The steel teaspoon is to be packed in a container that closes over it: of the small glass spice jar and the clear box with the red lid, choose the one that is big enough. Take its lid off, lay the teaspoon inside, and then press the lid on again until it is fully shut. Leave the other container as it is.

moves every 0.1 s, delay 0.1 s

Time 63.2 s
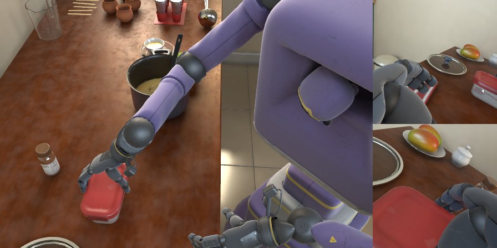C547 R446697377499598481400500507082t518483601i526596604m507596604e503657452 L513685344444557559573500569083t517511604i526408607m507408607e619648297

Rt499488490i500513490m500513491
Rt499493494i500509493
Rt499497497i500503498
hold
hold
hold
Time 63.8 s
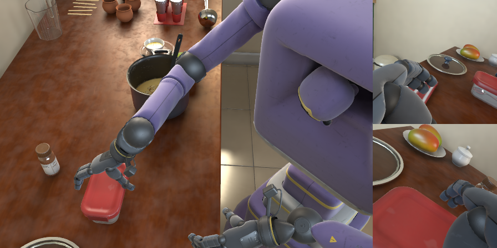C547 R446697377499598481400501507082t517471592i526610595m507610595e503657452 L513685344444557559573500569083t517511604i526408607m507408607e619648297

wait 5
R501498501
R501496501
R501491501
R501485502
R501478504498500500500
R501472506496500501500
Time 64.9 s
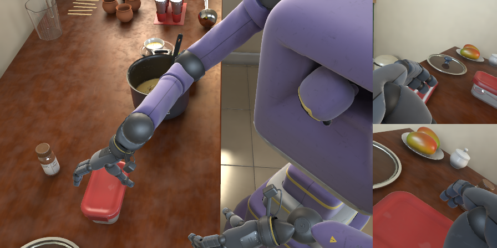C547 R446693378499598481400501507082t517471592i526610595m507610595e503656453 L513685344444557559573500569083t517511604i526408607m507408607e619648297

R501468509492500501500
R501466512488500501500
R501464515486500501500e499494528
R501464516484500501500e500494530
R501467515484501501500e502495527
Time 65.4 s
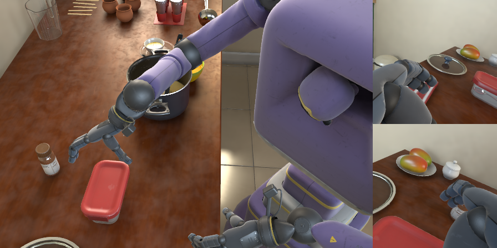C547 R447674383497592462400500507082t517471592i526610595m507610595e502654464 L513685344444557559573500569083t517511604i526408607m507408607e620648297

R501472512486501501500
R501479509490500501500
R501487506494500501500
R501493502
hold
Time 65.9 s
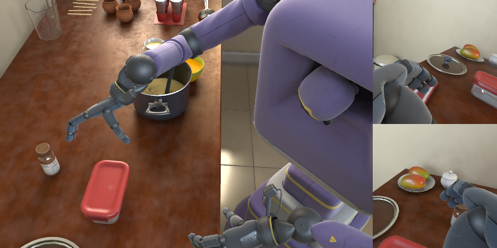C547 R447663387496583444400500508082t517471592i526610595m507610595e503652475 L513685344444558559573500569083t517511604i526408607m507408607e619648297

hold
hold
hold
hold
hold
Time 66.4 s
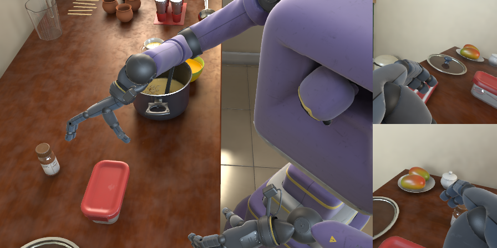C547 R447663387496583444400500508082t517471592i526610595m507610595e503652475 L513685344444558559573500569083t517511604i526408607m507408607e619648297

hold
hold
hold
hold
hold
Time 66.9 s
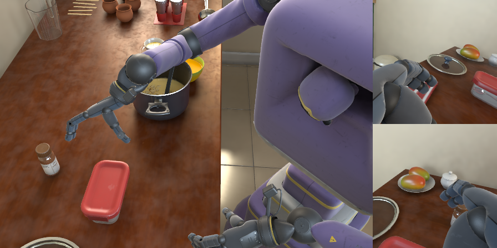C547 R447663387496583444400500508082t517471592i526610595m507610595e503652475 L513685344444557559573500569083t517511604i526408607m507408607e619648297

done
